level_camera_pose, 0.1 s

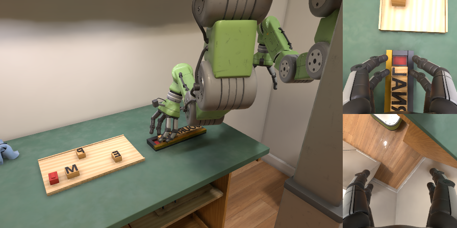R 413 381 1108, 0 100 0, -93 0 37, 126, tips 18 -74 147, 18 74 147, -18 74 147, -18 -74 147. L -44 509 847, -36 90 -24, -56 0 83, 52, tips 18 34 147, 18 -34 146, -18 -31 146, -18 31 146. Base. Camera 552, 0 44 90, 100 0 0
R603595527500600500407500537126t500500500i500500500m500500500r500500500 L489627462464590476444500583052t500500500i500500500m500500500r500500500 B500500500

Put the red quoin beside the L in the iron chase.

Li500501500m500499501r500501501
